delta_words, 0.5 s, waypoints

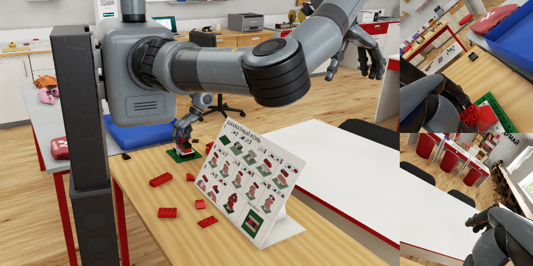R 381 227 885, 1 100 0, 95 -1 30, 96, tips 17 -13 122, 29 106 123, 6 107 125, -18 107 121. L -78 689 1475, 0 100 1, 87 0 49, 25, tips 16 -24 123, 25 -65 125, 6 -66 124, -14 -43 56. Base. Camera 760, 0 40 91, 100 0 0

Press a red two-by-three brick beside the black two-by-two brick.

R right 1 away 3 tipaway 0 L up 7 tipaway 0 open 6t500502500i500498500m500498500r500500500 B500500500
